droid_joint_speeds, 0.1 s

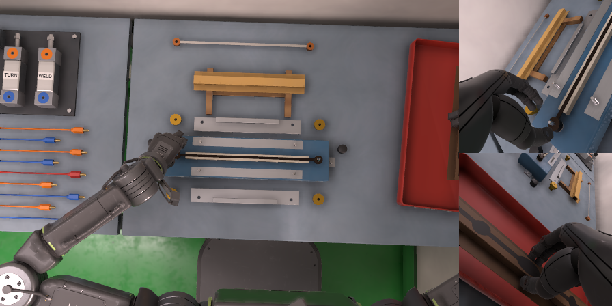R joints 112 60 -126 62 138 -81 -94, 518 -437 79, -1 -12 -99, 9 99 -12, 17, tips 12 23 104, 19 53 105, 5 52 106, -8 36 47, -18 35 43. L joints 118 82 -117 136 73 -55 34, 421 243 93, 0 0 -100, -90 43 0, 32, tips 13 -17 104, 20 -62 105, 6 -62 105, -8 -34 56, -18 -33 50. Torso joints 600. Base. Camera 300 108 1240, 11 1 -99, 3 -100 0

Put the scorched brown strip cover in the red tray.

[-0.17, 0.01, 0.02, 0.07, 0.00, 0.18, -0.04, 0.98, 0.010, 0.001, 0.009, 0.000, 0.000, 0.000, 0.000, 0.000, 0.000, 0.000, 0.000, 0.000, 0.000, 0.000, 0.000, 0.00, 0.00, 0.00, 0.00, 0.00, 0.00, 0.00, 0.60, 0.000, 0.000, 0.000, 0.000, 0.000, 0.000, 0.000, 0.000, 0.000, 0.000, 0.000, 0.000, 0.000, 0.000, 0.000, 0.000, 0.000, 0.000, 0.00]
